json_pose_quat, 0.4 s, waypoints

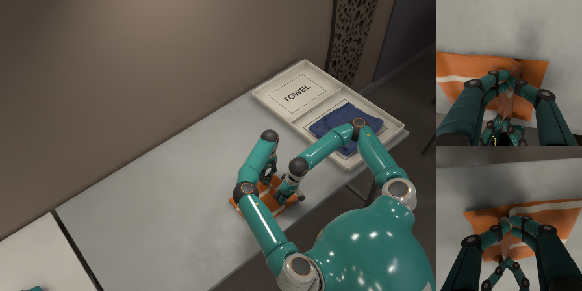R 425 -20 843, 12 15 -98, -2 99 15, 0, tips 0 -7 143, 12 8 145, -12 10 146. L 548 -31 838, -11 14 -98, -2 -99 -14, 0, tips 0 5 143, 12 -7 146, -12 -6 145. Base. Camera -257 657 2367, 55 -32 -77, -57 -82 -7
{"right": {"position": [0.425, -0.020, 0.843], "rotation": [0.062, -0.005, 0.995, 0.076], "gripper": 0.000, "thumb": [0.000, -0.007, 0.143], "index": [0.012, 0.008, 0.145], "middle": [-0.012, 0.010, 0.146]}, "left": {"position": [0.548, -0.031, 0.838], "rotation": [0.070, -0.996, 0.004, 0.056], "gripper": 0.000, "thumb": [0.000, 0.005, 0.143], "index": [0.012, -0.007, 0.146], "middle": [-0.012, -0.006, 0.145]}, "base": [0.000, 0.000, 0.000]}

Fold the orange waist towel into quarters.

{"right": {"position": [0.424, -0.026, 0.834], "rotation": [0.064, -0.003, 0.997, 0.032], "thumb": [0.000, 0.004, 0.138], "index": [0.012, -0.001, 0.141], "middle": [-0.012, -0.001, 0.141]}, "left": {"position": [0.548, -0.037, 0.830], "rotation": [0.026, -0.998, 0.001, 0.055], "thumb": [0.000, -0.007, 0.137], "index": [0.012, 0.004, 0.141], "middle": [-0.012, 0.005, 0.140]}}
